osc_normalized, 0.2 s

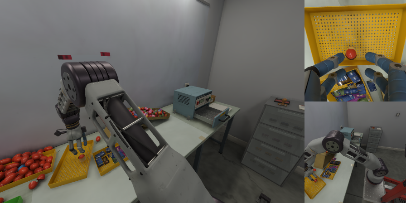R 951 160 96, -1 0 -100, 94 -34 -1, 40, tips 18 -28 147, 18 28 146, -18 28 146, -18 -28 147. Base. Camera 309 133 592, 72 -57 -38, -62 -78 0

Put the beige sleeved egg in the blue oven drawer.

[-0.029, 0.023, -0.064, 0.000, 0.000, 0.000, 0.37, 0.000, 0.000, 0.000, 0.000, 0.000, 0.000, 0.000, 0.000, 0.000, 0.000, 0.000, 0.000, 0.000, 0.000, 0.000]
